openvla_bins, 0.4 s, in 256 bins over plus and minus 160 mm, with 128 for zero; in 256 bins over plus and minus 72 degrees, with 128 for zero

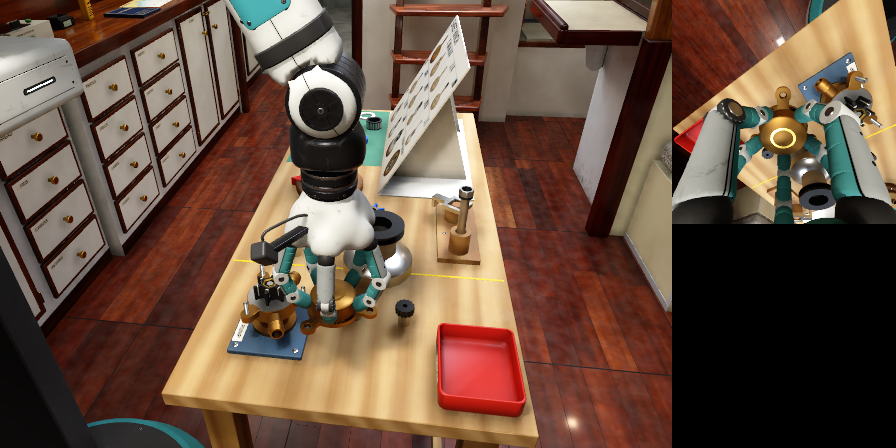R -4 85 622, 2 83 56, 10 -56 82, 51, tips 0 -34 146, 32 -11 146, 19 27 146, -20 27 146, -33 -10 146. Base. Camera 529, -2 -83 -56

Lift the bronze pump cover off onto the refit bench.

149 170 140 128 131 130 58 128 128 128 128 128 128 128 128 128 128 128 128 128 128 128 128 128 128
